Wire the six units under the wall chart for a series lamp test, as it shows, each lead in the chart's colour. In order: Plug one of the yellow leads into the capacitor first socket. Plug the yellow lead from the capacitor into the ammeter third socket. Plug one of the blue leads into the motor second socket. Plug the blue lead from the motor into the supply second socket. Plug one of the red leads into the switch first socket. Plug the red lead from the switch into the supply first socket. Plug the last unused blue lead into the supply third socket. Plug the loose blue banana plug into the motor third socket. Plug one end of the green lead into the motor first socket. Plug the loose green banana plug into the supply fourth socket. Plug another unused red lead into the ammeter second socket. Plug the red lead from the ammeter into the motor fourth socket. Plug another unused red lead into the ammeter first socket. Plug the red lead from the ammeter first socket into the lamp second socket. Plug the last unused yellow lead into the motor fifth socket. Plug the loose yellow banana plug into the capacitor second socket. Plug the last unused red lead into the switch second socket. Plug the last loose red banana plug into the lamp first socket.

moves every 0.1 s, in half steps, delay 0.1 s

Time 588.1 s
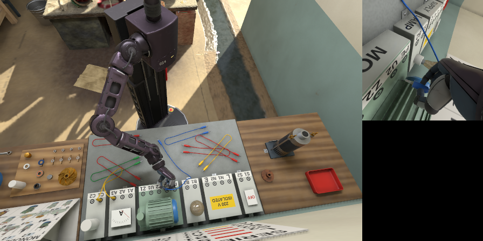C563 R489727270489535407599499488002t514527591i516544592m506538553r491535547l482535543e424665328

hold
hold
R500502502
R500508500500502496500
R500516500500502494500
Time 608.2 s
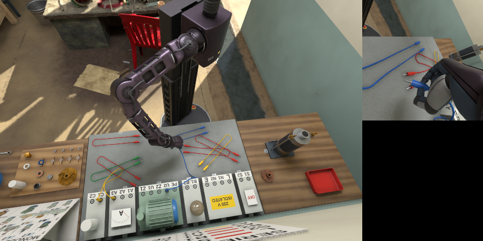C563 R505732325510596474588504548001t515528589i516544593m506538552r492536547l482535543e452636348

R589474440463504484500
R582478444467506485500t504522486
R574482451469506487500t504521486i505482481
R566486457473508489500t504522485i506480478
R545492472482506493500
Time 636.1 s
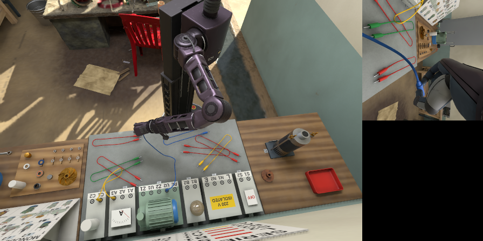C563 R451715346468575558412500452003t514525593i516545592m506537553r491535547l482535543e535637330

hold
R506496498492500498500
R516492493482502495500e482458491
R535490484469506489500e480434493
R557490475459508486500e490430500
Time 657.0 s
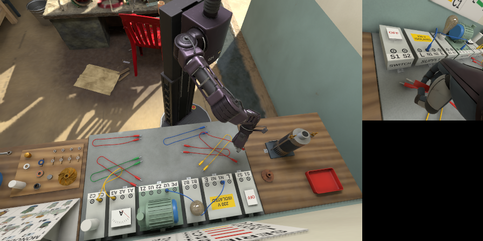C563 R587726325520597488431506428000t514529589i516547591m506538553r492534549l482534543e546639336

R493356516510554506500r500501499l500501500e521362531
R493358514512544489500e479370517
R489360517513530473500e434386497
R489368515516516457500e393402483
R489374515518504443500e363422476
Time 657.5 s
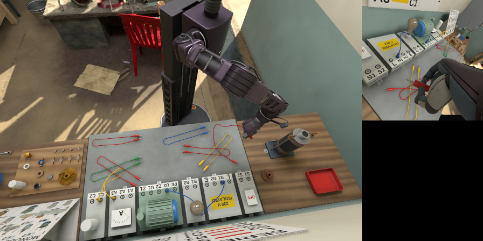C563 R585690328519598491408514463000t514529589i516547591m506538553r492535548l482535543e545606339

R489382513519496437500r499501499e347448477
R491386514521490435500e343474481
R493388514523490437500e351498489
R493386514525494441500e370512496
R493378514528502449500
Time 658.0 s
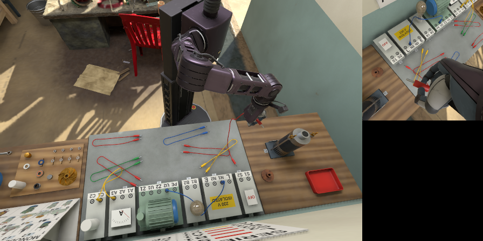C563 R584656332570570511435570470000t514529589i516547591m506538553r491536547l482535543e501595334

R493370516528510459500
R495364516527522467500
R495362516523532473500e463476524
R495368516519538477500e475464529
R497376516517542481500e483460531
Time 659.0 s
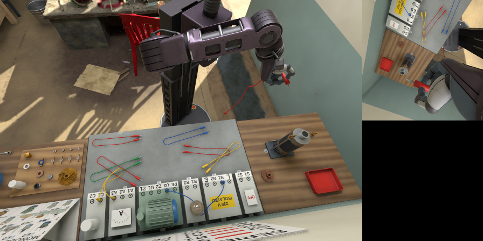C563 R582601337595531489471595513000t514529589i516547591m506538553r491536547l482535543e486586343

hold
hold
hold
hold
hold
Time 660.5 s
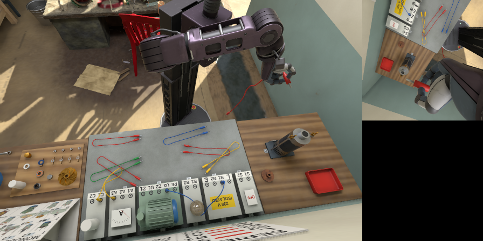C563 R582601337595531489471595513000t514529589i516547591m506538553r491536547l482535543e486586343

hold
hold
hold
hold
Rt502523483
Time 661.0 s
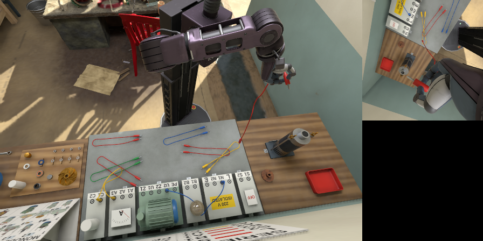C563 R582601337595531489471595513000t517530589i515547592m506538553r491536547l482535543e486586343

hold
hold
hold
hold
hold
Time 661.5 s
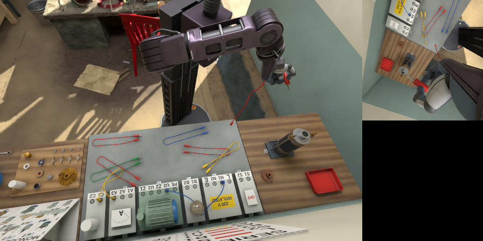C563 R582601337595531489471595513000t517530589i515547592m506538553r491536547l482535543e486586343

R496514498504504500500
R490532494508510504500
R481558485513518511500t502523484i507476478
R477582479513526517500
R477600471515534519500e492518490
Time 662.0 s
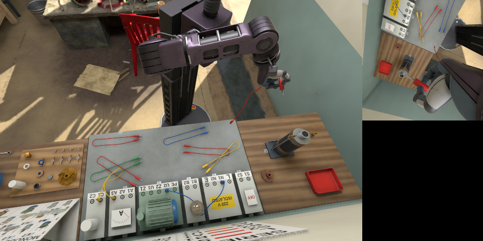C563 R579610334592536483468592522000t517530589i515547592m506538553r491536547l482535543e484590341

R482608465519538515500e497528482
R500608456528542505500e503548470
R516608447536544492500
R529606443543542484500e510570464
R535606442545542480500
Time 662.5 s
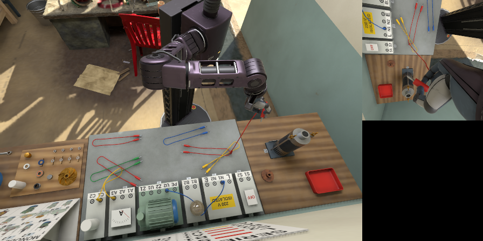C563 R578638321580547463477581554000t517530589i515547592m506538553r491536547l482535543e486602334

R538606446543544476500
R538606450539546474500
R534606456535550472500
R530602461531552469500
R526596465526552465500
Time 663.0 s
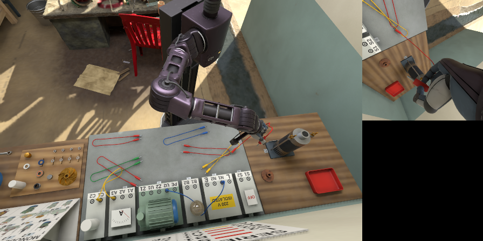C563 R587666307572547448521556580000t517530589i515547592m506538553r491536547l482535543e491617328

R525592469526552463500
R525592471526554461500t501523485
R525594471524554463500e558538487
R525600469521556467500
R524612465515558473500
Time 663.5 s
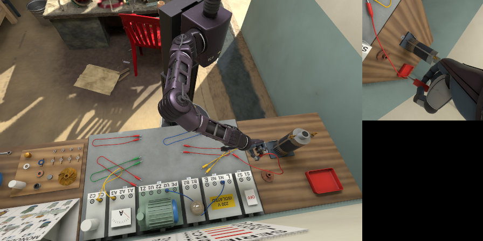C563 R592691298556541428570523567000t516530589i515547592m506538553r491536547l482535543e502628325

R524614465507560478500e558618503
R522616465501564480500e555638518
R514612465497564484500
R515594471495556486500
R513568481495542488500i507475477
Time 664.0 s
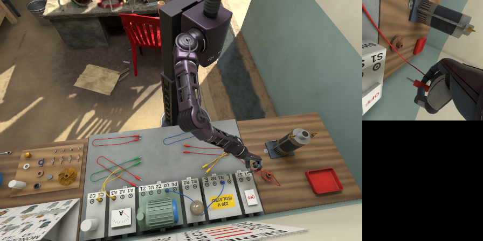C563 R596720288519538410597504522000t515529589i515547592m506538553r491536547l482535543e520656330

R509542488496528492500
R504518494498516496500
hold
hold
hold
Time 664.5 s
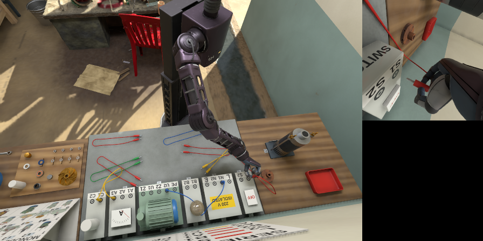C563 R597728285504536407600500504001t515529589i515547592m506538553r491536547l482535543e525663334

hold
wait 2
R502496502
hold
hold
R500498502
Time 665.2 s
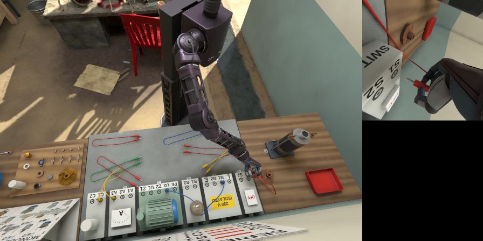C563 R597728285504536407600500504001t515529589i515547592m506538553r491536547l482535543e525663334

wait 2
R498504502498500498500
R498510502
R496518502498500496500
R496520502500500494500
R496518502500500494500
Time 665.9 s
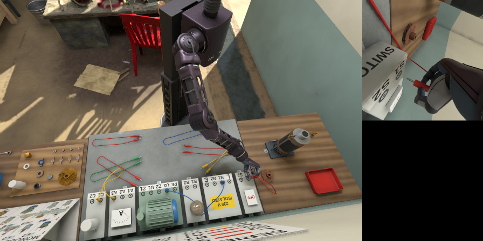C563 R597731285505535407600497504001t515529589i515547592m506538553r491536547l482535543e526667336

R496514502498502496500
R498510502
R500508504
R502504502
R502504502
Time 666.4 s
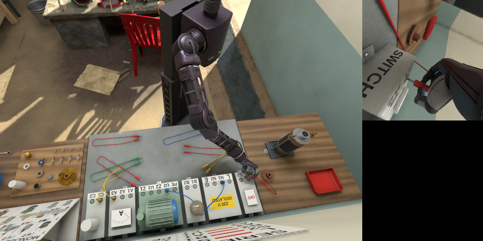C563 R596734285505534406600495504001t515529589i515547592m506538553r491536547l482535543e527670338

hold
hold
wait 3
R498500502
hold
hold
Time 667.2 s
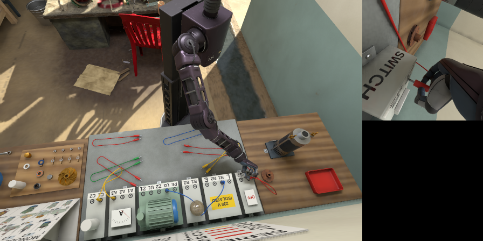C563 R596735284505534406600495504000t514529589i515547592m506538553r491536547l482535543e527670338

hold
R498502504
R498506506
R498512506502500500500
R496516504506500500500
R494520502506500500500
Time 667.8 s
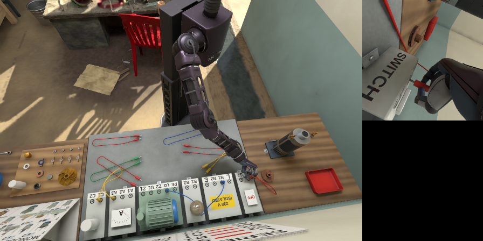C563 R596737285505535407600495503000t514530589i515547592m506538553r491536547l482535543e528671339

R492524504506498502500
R490528504
R490528502504500502500t505522486i507474475
R490522502504500502500
Rt507521484i507474478
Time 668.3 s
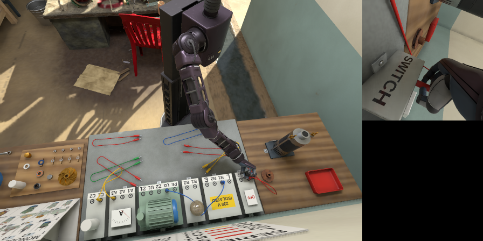C563 R596739285505538408600494503000t511532588i515549592m506538553r491536547l482535543e528673340

hold
R492518504
hold
R494512504t504511494i503484491
R496504504500500500500t500499500i500499500e502496496
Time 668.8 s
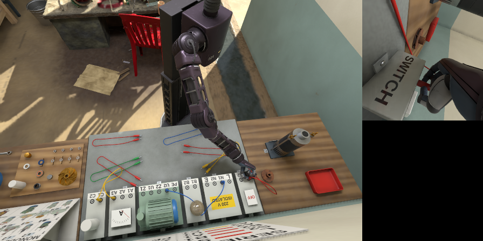C563 R596740285505539408600494503000t511533588i515550592m506538553r491536547l482535543e528673340

R498500502498500500500t500498500i500501500
R498500502t500496500i500503500
R498498504t500490501i499508499m500499502r500500501l500500501
R498496508t501485503i498512499m500499505r501497503l500499503
R501496516t502488503i498511498m500498506r500499505
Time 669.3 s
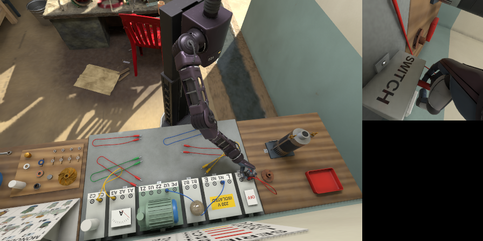C563 R595740285505538408600494503012t511523589i514559592m506537555r491535548l482535544e528672339

R501494524500500498500t502493501i499505499m500499506r500499503l501498504
R493490532500502490500t502498500i500499500m499500505r500500502l500500503
R482482537499504478500r500500502
R462474540496510464500l500500501
R442468543496516450500r500500502l500500501
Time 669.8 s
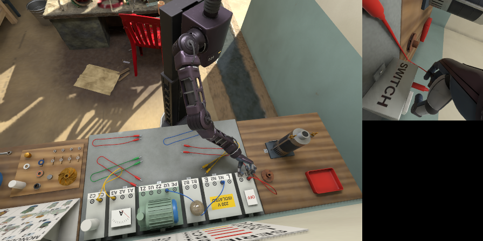C563 R591736293507537407598480500021t513516590i514562591m505536562r492534553l481534548e521672338

R420466542498524444500r500500502
R402466536498530446500e417530514
R395470531498534452500r500500502l501500501e405542530
R395476525500536460500e392556553
R391478521502538466500e389560575
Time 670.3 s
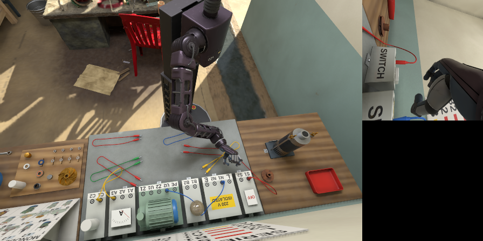C563 R567729301499535407577441476021t513516590i514562591m505537562r492534555l482533550e499681343

R385478515505542470500l500499501e392558589
R380478513507546474500e406550596
R378480511509548476500e420542600
R378482511513550479500e436534601
R378484509517554481500e452532600
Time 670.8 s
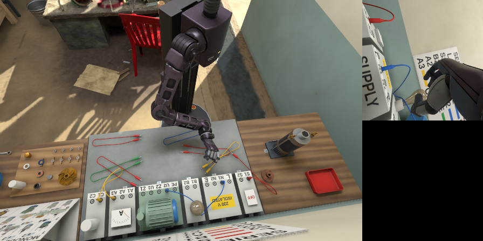C563 R540724304475545414549429449021t513516590i514562591m505537562r492534556l482533551e479691362

R380484507523556485500e472530599
R382486505527560487500e494534596
R388488503532560489500e522538591
R396490501534560491500e558546582
R402492498538560492500e601550566
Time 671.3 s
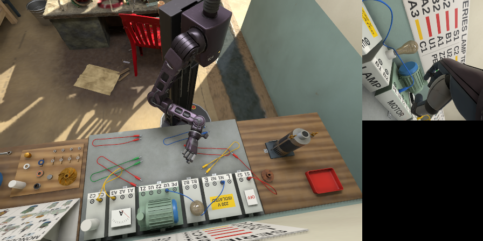C563 R506720306445569453502444417021t513516590i514562591m505537562r492534556l482533551e477702390

R414496498542558494500e642548540
R426500497546558496500e676534502
R442504497548556498500e690508462
R456508498548552496500e679480428
R472508497546546496500e650458411
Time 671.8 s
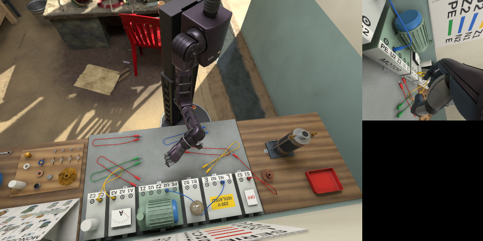C563 R487720307439579512456479413021t513516590i514562592m505537562r492534556l482533551e518707387

R484508497540538496500e610450413
R494506498530526497500e569456433
R498504500518516499500e538470458
R500500502508506500500
hold
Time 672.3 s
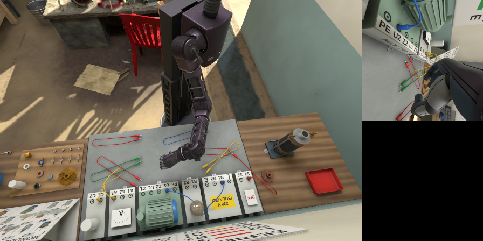C563 R485721307447574542438500422021t513516590i514562592m505537562r492534556l482533551e534698373

hold
hold
B501501500
B504506500
B509513500
B515521500
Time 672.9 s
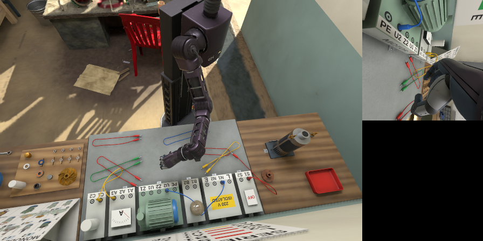C563 R486721307447574542438500422021t513516590i514562592m505537562r492534556l482533551e538698373

B521529500
B526536500
B530541499
B533547499
B536551500
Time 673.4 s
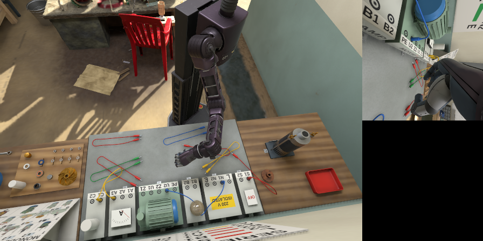C563 R509721311447574542438500422021t513516590i514562592m505537562r492534556l482533551e562698377

B538554500
B539555500
B539555500
B540555500
B539554499
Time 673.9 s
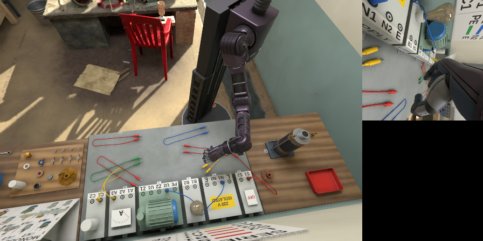C563 R545721316447574542438500422021t513516590i514562592m505537562r492534556l482533551e598698382

B536551499
B533547500
B530542500
B527537500
B522530500
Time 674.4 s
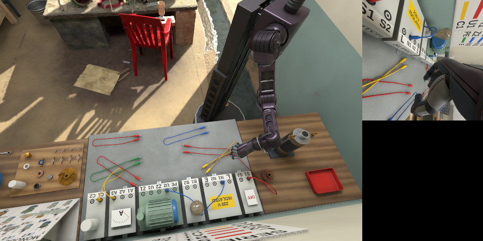C563 R578721321446573542438499422021t513516590i514562592m505537562r492534556l482533551e627698386

B516523500
B510515500
B505507500
hold
hold
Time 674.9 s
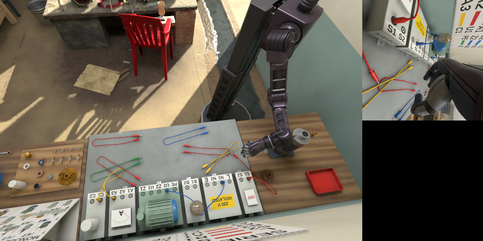C563 R587721323447574542438500422021t513516590i514562592m505537562r492534556l482533551e636699388

hold
hold
R500510500500502500500
R498528500500504500500
R496554498500506500500e484506499
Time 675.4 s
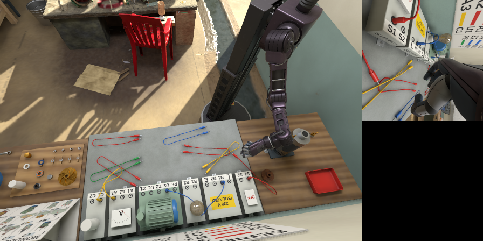C563 R587723322447574543437500422021t513516590i514562592m505537562r492534556l482533551e635699388

R494572498500508500500
R494584498500508500500e494498490
R496582500500508500500e509488482
R500562500e513486481
R500540500500502498500e511488483
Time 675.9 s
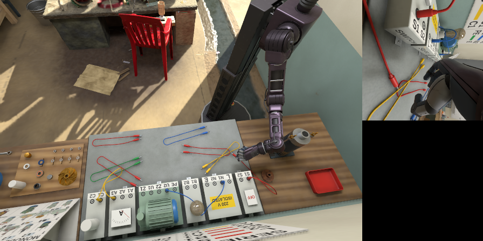C563 R587742322450573547432500427021t513516590i514562592m505537562r492534556l482533551e633698385

R498520500e510492490
hold
R498498500500500500500
hold
hold
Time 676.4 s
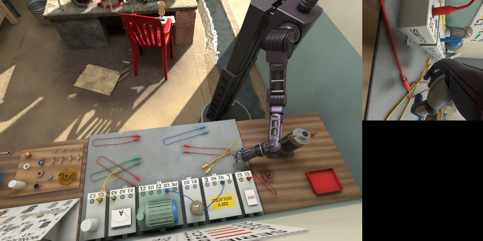C563 R587746322450573547431500427021t513516590i514562592m505537562r492534556l482533551e634697384

R494510500500498500500t501505500i501495500
R492522500500496500500
R492530500502496500500i501495500
R494534500502496500500i500495500
R494532500500496500500t500501500i500495500
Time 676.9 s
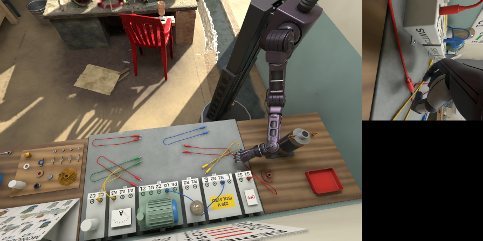C563 R586751322449573546433500426014t514521590i515557592m505537562r492534556l482533551e631698383

R496524502t499498500i500495500
R496514500t500496500i501495500
R498508500t500496500i501495500
Rt500498500i501495500
Ri501495500
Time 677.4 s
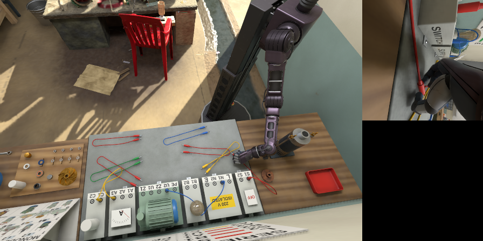C563 R586755322448573545434500425013t514518590i515551592m505536562r492534556l482533551e630698383

R498500502i500495500
Ri500495500
Ri500495499
Rt500507498i501494496r500500499l500500499
Rt501518494i503486490m500500498r500500498l501500498
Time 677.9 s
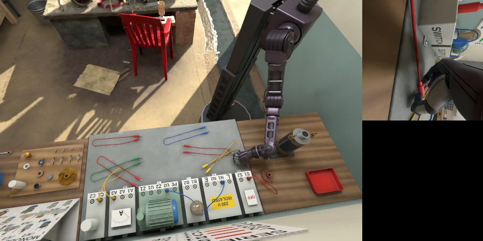C563 R586755322448573545434500425010t514518590i516545592m505536562r492534556l482533551e630698383

Rt503526488i505480483m500500497r500500497
Rt503521490i504483487l501501498
Rt502516492i503486489m500500497r500500498l501500498
Rt502517490i504483486r500500498l501500498
Rt503521486i505480481m500500497r500500498l500500498
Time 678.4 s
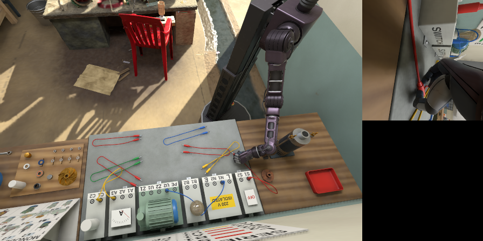C563 R586755322448573545434500425004t514524592i516544592m505536558r492534553l483533548e630698383

R496498500t504523484i506478479r500500498l500500498
R496492500t504524483i506477477m500500497r500500498l500500498
R496480500r500500498
R496466500496502500500m500500498r500500498l500501498
R494450498484506497500
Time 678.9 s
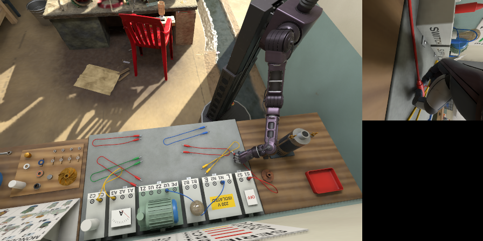C563 R586753322449573545434500425003t517525592i516544592m505537555r492533550l482533545e631699384

R492438494472512495500t500523482i506477478m500501499r500501499e511508522
R487434489460518494500e493512522
R483436481448522490500e485512517
R477440469441524487500e490504504
R474444461441526487500t499522482m500501499r499501499l500501499e498498492
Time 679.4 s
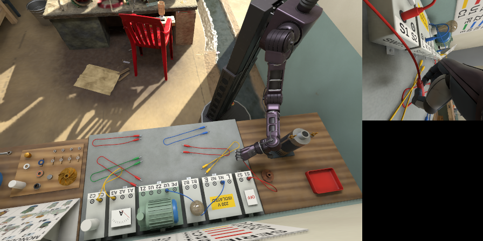C563 R584740319457586528425483436003t518526592i516544592m505537553r492534548l482534544e631701389

R470450453441526485500
R468456447441524483500
R463464442439524481500e483492473
R463472440441524481500e479492471
R465480439441524479500
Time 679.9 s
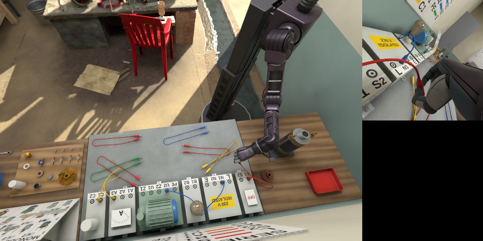C563 R577727303474595482409470471003t518526592i516545592m505538552r491535547l482535543e626699383

R467486439441522477500
R472498445443522475500
R474508449445520472500
R480516457449518472500
R487518467453516474500
